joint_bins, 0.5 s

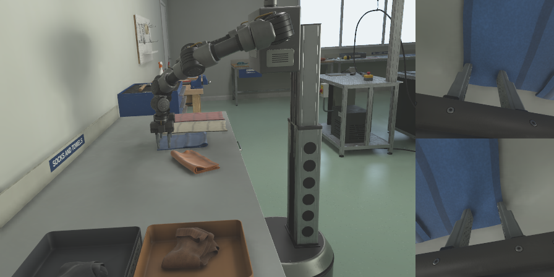R joints 77 3 -126 51 -53 11 55, 599 -144 835, 0 0 -100, 100 1 0, 40. L joints 74 -9 -125 39 -57 13 58, 589 52 836, 0 0 -100, -100 -1 0, 40. Torso joints 869. Base. Camera 377 1689 1321, 0 -96 -27, -100 2 -5

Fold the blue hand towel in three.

129 130 130 134 127 124 130 75 129 132 132 138 128 120 132 75 128 128 128 128
